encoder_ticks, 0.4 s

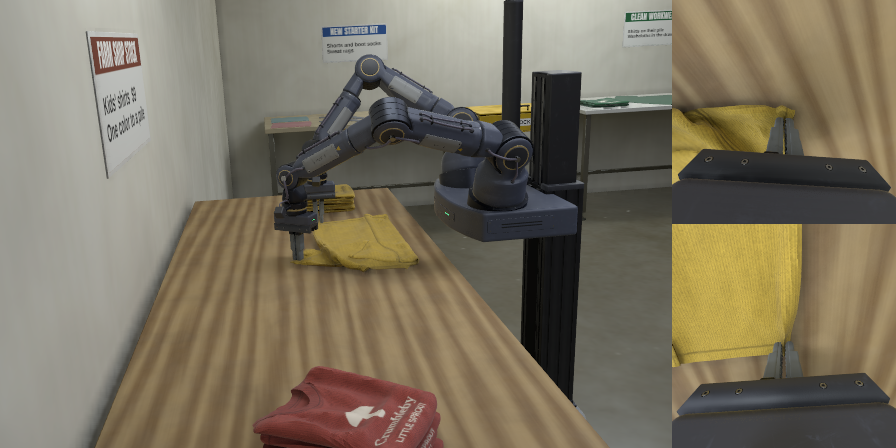R joints 9 52 5 89 -36 43 -67, 523 -229 20, 0 0 -100, 100 -2 0, 5. L joints 6 71 25 61 -50 63 -92, 614 123 20, 0 0 -100, 83 -56 0, 3. Torso joints 563. Base. Camera 688 1838 588, -10 -96 -27, -99 12 -5
2147,2644,2104,3060,1633,2534,1288,5,2116,2851,2327,2747,1476,2760,1001,3,563,0,0,2048

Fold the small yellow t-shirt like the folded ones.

2148,2648,2108,3044,1637,2546,1281,0,2108,2876,2330,2682,1483,2787,969,6,563,0,0,2048
